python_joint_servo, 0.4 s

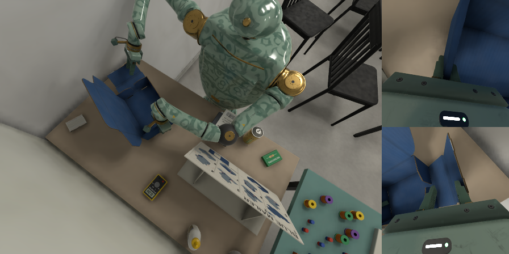R joints 57 108 -58 137 89 -65 85, 378 -429 133, 46 -4 -89, -40 -90 -16, 45. L joints 79 -7 -76 72 98 -115 95, 497 -100 55, 12 -5 -99, -28 -96 1, 10. Torso joints 297. Base. Camera 662 172 897, -31 -18 -93, -65 76 7
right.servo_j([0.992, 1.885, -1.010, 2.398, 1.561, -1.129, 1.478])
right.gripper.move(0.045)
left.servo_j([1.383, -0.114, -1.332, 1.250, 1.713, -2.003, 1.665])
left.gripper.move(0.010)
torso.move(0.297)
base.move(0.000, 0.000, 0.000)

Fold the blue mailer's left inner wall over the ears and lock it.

right.servo_j([1.063, 2.091, -1.292, 2.247, 1.697, -0.725, 0.959])
left.servo_j([1.391, -0.187, -1.271, 1.020, 1.638, -1.918, 1.301])
left.gripper.move(0.006)
